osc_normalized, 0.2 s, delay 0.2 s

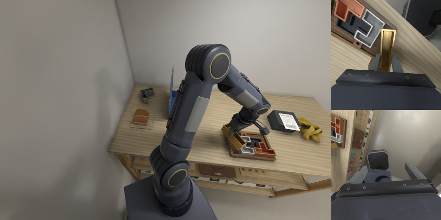R 399 -200 1263, 0 0 -100, 0 -100 0, 110. L 457 264 974, 0 0 -100, -100 -4 0, 32. Base. Head 69 50. Camera 1 72 1569, 23 60 -77, 93 -36 0

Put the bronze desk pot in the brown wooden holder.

[0.000, 0.000, 0.000, 0.000, 0.000, 0.000, -1.00, 0.066, -0.027, -0.033, -0.002, -0.004, -0.263, 0.63, 0.000, 0.000, 0.000, 0.000, 0.000]
